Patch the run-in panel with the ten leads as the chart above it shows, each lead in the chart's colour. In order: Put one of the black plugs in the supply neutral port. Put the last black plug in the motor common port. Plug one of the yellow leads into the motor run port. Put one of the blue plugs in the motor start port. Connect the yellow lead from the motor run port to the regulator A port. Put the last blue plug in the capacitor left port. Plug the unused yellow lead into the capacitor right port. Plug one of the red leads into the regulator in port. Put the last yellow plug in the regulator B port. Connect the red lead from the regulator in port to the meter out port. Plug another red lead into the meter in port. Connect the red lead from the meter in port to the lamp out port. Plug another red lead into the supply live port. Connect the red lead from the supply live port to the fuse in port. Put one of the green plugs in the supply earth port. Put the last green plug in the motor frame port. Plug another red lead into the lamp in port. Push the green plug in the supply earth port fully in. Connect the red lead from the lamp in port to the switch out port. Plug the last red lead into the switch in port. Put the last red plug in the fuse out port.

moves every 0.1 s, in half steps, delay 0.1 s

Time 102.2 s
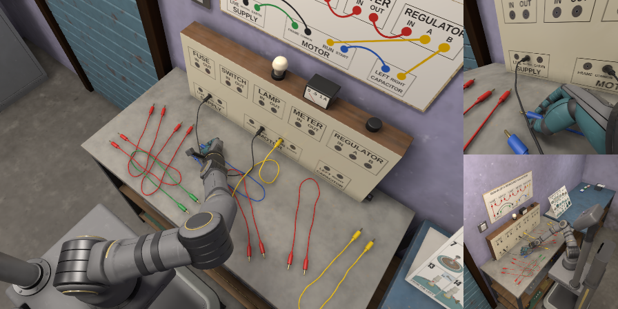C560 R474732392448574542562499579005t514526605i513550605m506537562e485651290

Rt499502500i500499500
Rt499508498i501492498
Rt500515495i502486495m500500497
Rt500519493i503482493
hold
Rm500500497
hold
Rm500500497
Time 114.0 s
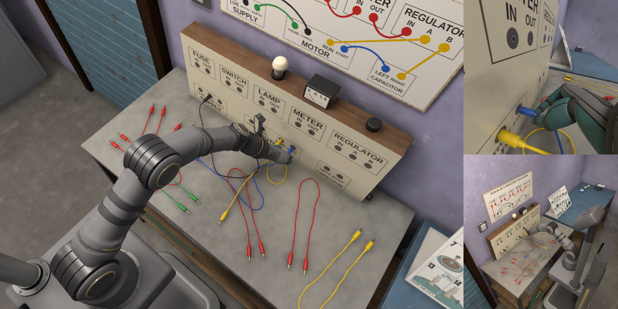C560 R540717375540579546576500435000t511534604i513547605m505537557e459634323

R507496520t505525488i506473486m500500498
R509496518t505525487i506471484m500500498
R509496518m500500498
hold
hold
R504496506t505521490i505475487
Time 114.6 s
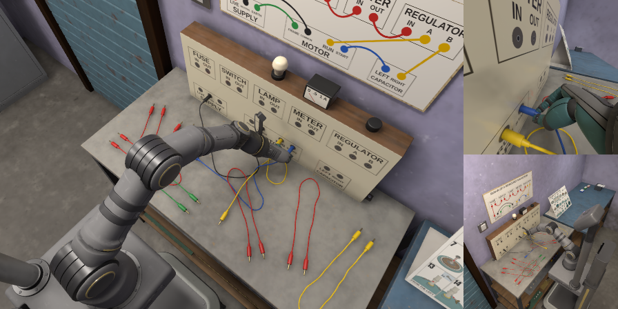C560 R540718376540580546575500434000t510536603i513547606m505537554e460635323

R502496496t504507496i502489494m500500502
R502496494t503490500i500505499m500499506
R500492494t502485501i499512500m500499505
R491474486500498498500t502484501i499514501m500500503
R483456477500492500500m500500502
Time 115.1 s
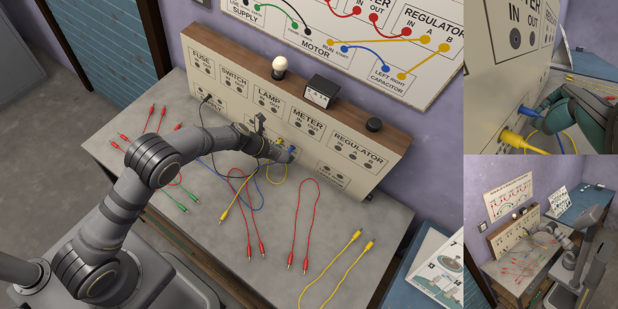C560 R540717375540579547576500435006t512526604i513553605m505536559e459634323

R474446467500472500500t500496500i500504500m500500502
R470444461502448500500i500499500m500500502
R468454457502430502500m500500502
R462466456500424504500m500500502e497438402
R460480454500424506500e526456381
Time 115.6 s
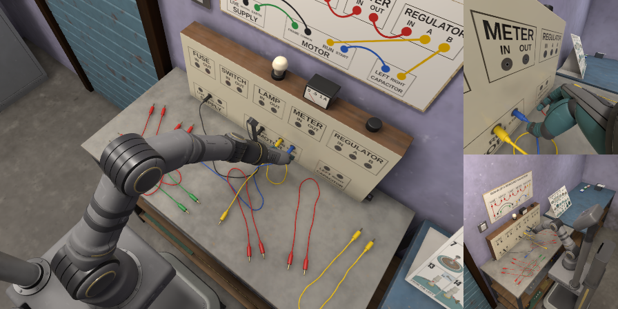C560 R535707369526578557591500458015t513519604i513559605m505536561e454622314

R460488458500426506500e547474360
R462492462500426504500e559498347
R464494466502426504500
R466494468502424502500
R470492467504422502500
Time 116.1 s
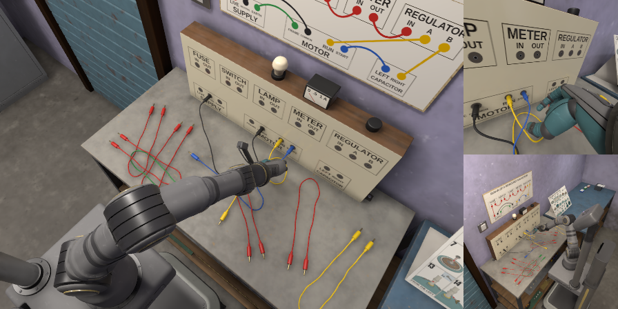C560 R525706361492579561600504508015t513520604i513559605m505536562e462617288

R472492465506420500500
R472494465506420500500
R472498465506420502500
R470500467506420502500
R471504469506420502500
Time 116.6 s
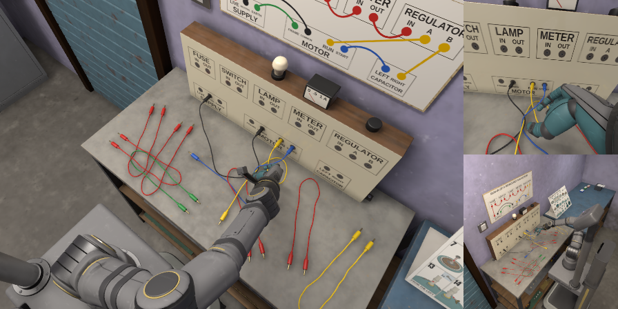C560 R517706354460578548581505559015t513520604i513558605m505536562e473634259

R467508470504418502500
R465508472504418504500
R463510472502418504500
R461510472502420504500
R461510472502420504500
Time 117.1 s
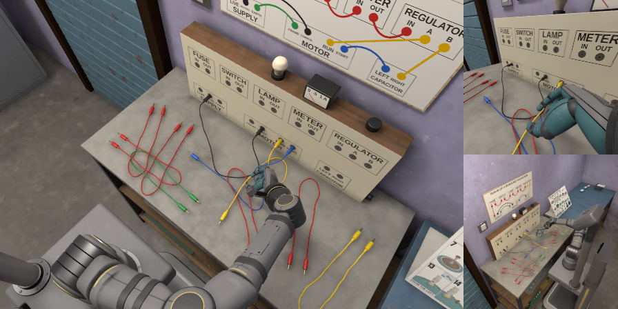C560 R510708347439576522537503593015t513520604i513558605m505536562e480651255

R459512472500420504500
R459512472500418504500e525536559
R457516472500418502500e523534561
R457522472500418502500
R459528474500420502500
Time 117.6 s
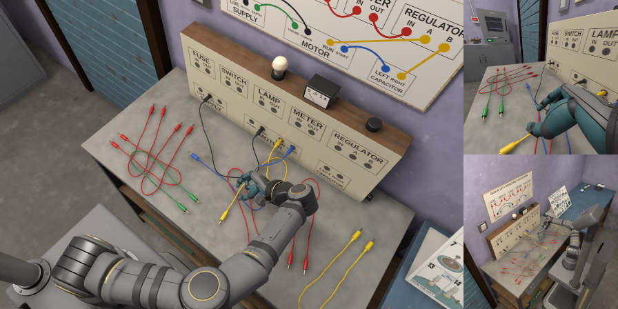C560 R502710340436575486482503598015t513520604i513558605m505536562e485659265

R459534474500420504500
R463542476500420504500
R463550478500418504500
R469558481502424502500
R473566485502432502500
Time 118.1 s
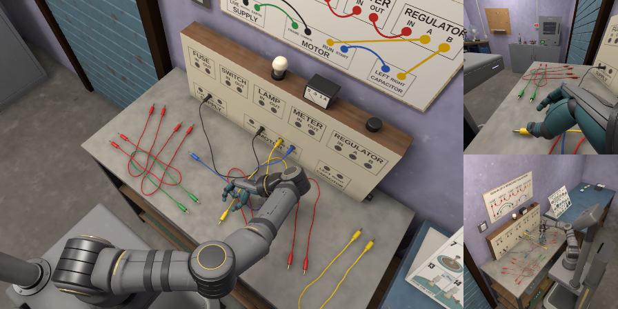C560 R494718334451574454432501574015t513520604i513558605m505536562e488665279

R479568487500450502500
R486566491500470500500e499540528
R492554494e499532512
R498540496
R500524498
